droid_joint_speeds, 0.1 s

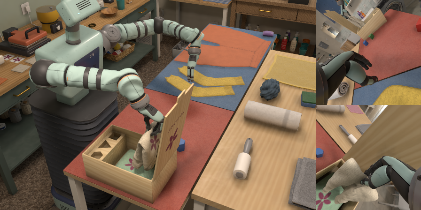R joints 128 68 -118 72 135 -67 35, 629 -307 253, -13 -2 -99, 99 10 -14, 2, tips 12 25 105, 18 39 105, 4 39 106. L joints 59 78 -42 95 138 -76 -25, 520 275 122, 3 -8 -100, -34 94 -9, 31, tips 13 -18 104, 18 -61 105, 3 -61 105. Torso joints 218. Base. Camera 1076 -1083 1004, -39 71 -58, 89 46 -3

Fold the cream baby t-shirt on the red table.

[0.10, 0.16, 0.04, 0.17, -0.12, 0.12, 0.05, 1.00, 0.000, 0.000, 0.000, 0.000, 0.000, 0.000, 0.000, 0.000, 0.000, 0.00, 0.01, 0.00, 0.01, 0.00, 0.01, 0.00, 0.62, 0.000, 0.000, 0.000, 0.000, 0.000, 0.000, 0.000, 0.000, 0.000, 0.000, 0.000, 0.000, 0.00]
